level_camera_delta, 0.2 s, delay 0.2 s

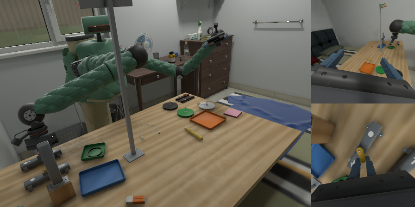R -467 509 594, 16 96 -24, -98 19 12, 17. L 351 187 1216, -36 7 -93, -85 39 36, 110. Base. Camera 555, -3 42 91, 100 8 0

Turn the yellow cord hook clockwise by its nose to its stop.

R517499490508556484496 L500500500 B500500500
